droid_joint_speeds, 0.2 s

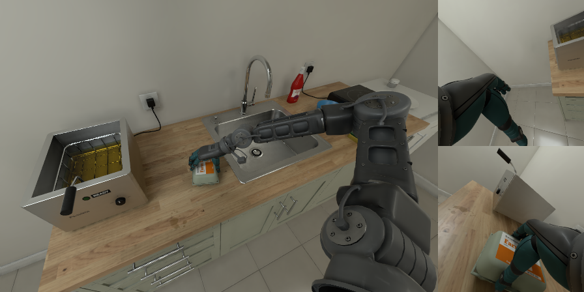R joints 30 101 -53 117 -67 19 149, 466 -415 117, 19 8 -98, 84 50 20, 95, tips 15 -10 124, 21 100 126, 4 100 126, -12 103 122. L joints 76 62 -42 115 71 -99 42, 511 300 376, 0 0 -100, -100 0 0, 96, tips 15 12 123, 21 -106 124, 4 -106 125, -13 -107 122. Torso joints 362. Base. Head -60 45. Camera 201 -70 679, 35 -61 -71, -87 -50 0

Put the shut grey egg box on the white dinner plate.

[0.11, 0.19, -0.25, 0.20, -0.09, -0.25, 0.16, 0.16, -0.004, -0.130, -0.010, 0.002, 0.063, -0.009, -0.002, 0.049, 0.002, 0.003, 0.017, -0.001, -0.01, 0.01, 0.00, 0.01, 0.00, 0.01, 0.01, 0.00, 0.000, 0.000, 0.000, 0.000, 0.000, 0.000, 0.000, 0.000, 0.000, 0.000, 0.000, 0.000, 0.003, 0.000, 0.000, 0.00, 0.00, 0.00]
